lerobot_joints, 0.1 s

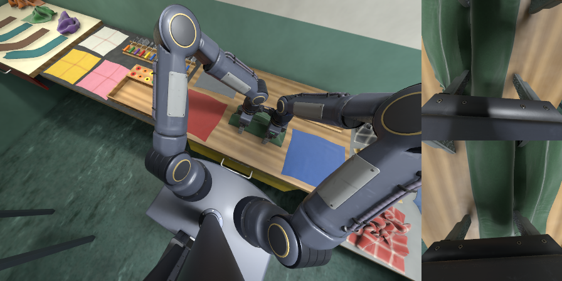R joints -27 43 -6 105 -22 42 -54, 431 -54 836, 0 0 -100, 100 6 0, 87. L joints -2 44 25 106 -48 52 -28, 425 68 838, 0 0 -100, -100 -6 0, 89. Torso joints 473. Base. Head 30 66. Camera 25 30 1463, 35 20 -92, 50 -87 0
{"right_j1.pos": -26.6, "right_j2.pos": 43.2, "right_j3.pos": -5.9, "right_j4.pos": 104.6, "right_j5.pos": -21.9, "right_j6.pos": 42.1, "right_j7.pos": -54.1, "right_grip.pos": 79, "left_j1.pos": -1.7, "left_j2.pos": 44.3, "left_j3.pos": 25.3, "left_j4.pos": 106.5, "left_j5.pos": -48.1, "left_j6.pos": 52.2, "left_j7.pos": -27.8, "left_grip.pos": 81, "t1.pos": 473.4, "forward.pos": 0.0, "left.pos": 0.0, "turn_left.pos": 0.0, "pan.pos": 29.7, "tilt.pos": 66.1}

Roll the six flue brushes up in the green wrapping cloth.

{"right_j1.pos": -26.7, "right_j2.pos": 42.9, "right_j3.pos": -5.9, "right_j4.pos": 105.1, "right_j5.pos": -21.9, "right_j6.pos": 41.9, "right_j7.pos": -53.9, "right_grip.pos": 78, "left_j1.pos": -1.8, "left_j2.pos": 44.2, "left_j3.pos": 25.3, "left_j4.pos": 106.8, "left_j5.pos": -48.0, "left_j6.pos": 52.1, "left_j7.pos": -27.7, "left_grip.pos": 80, "t1.pos": 473.3, "forward.pos": 0.0, "left.pos": 0.0, "turn_left.pos": 0.0, "pan.pos": 29.7, "tilt.pos": 66.1}
